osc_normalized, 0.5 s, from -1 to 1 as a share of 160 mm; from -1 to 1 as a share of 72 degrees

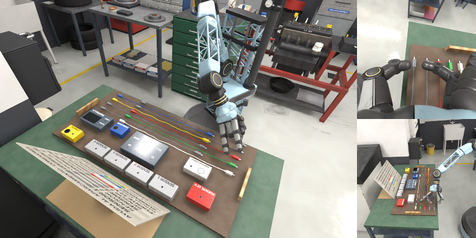R 490 585 67, -23 68 -69, 89 44 14, 24, tips 0 -25 158, 30 125 157, 0 22 160, -30 125 157. Base. Camera 1078 890 704, -44 -58 -68, -83 56 5

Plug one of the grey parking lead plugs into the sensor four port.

[0.000, 0.004, -0.052, 0.000, 0.000, 0.000, 0.68, 0.000, 0.000, 0.000, 0.000, 0.000, 0.000, 0.000, 0.000, 0.000, 0.000, 0.000, 0.000, 0.000, 0.000, 0.000]
